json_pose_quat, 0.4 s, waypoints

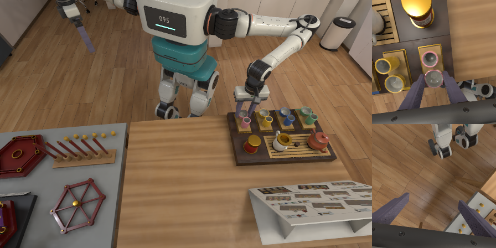R 325 -326 301, 0 0 -100, 51 86 0, 128. L 222 439 81, 0 0 -100, 51 -86 0, 46. Base. Camera 793 468 783, -47 -29 -83, -48 88 -3
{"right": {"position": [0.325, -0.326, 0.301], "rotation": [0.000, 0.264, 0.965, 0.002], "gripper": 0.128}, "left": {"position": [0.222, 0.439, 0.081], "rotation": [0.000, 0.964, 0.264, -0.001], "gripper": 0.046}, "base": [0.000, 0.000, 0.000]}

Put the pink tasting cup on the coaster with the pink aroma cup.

{"left": {"position": [0.222, 0.439, 0.078], "rotation": [0.000, 0.964, 0.264, 0.000], "gripper": 0.059}}
